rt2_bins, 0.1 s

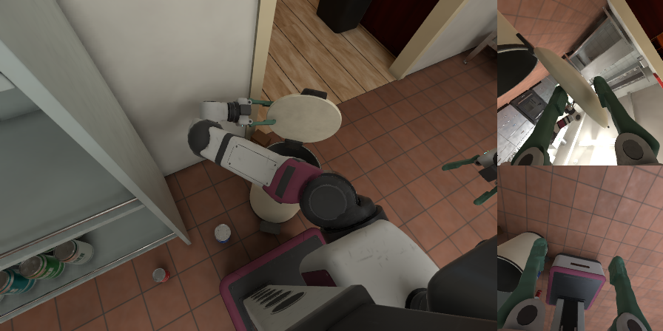R 520 84 547, 0 0 -100, 0 -100 0, 100. L 185 575 471, 93 -30 -19, 36 82 44, 44. Camera -173 164 1134, 26 36 -90, 88 -47 7

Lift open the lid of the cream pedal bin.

0 128 128 128 128 128 128 0 128 128 128 128 128 128 142
